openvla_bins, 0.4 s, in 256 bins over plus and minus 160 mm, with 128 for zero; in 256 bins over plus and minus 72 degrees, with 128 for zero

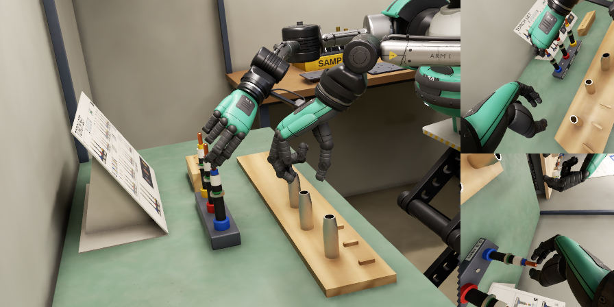R -33 7 1080, -61 73 30, -7 33 -94, 15, tips 15 32 125, 24 62 126, 6 62 126, -10 40 66, -22 39 59. L 124 33 911, 13 94 32, 94 -1 -34, 34, tips 15 -22 124, 24 -71 125, 6 -71 125, -10 -40 66, -21 -39 59. Base. Camera 519, -12 -94 -32

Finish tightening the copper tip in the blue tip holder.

129 131 129 128 128 128 30 128 129 128 128 127 128 128 127 128 128 128 128 128 128 128 128 128 128 128 128 128 91 128 128 128 128 128 128 128 128 128 128 128 128 128 128 128 128 128 128
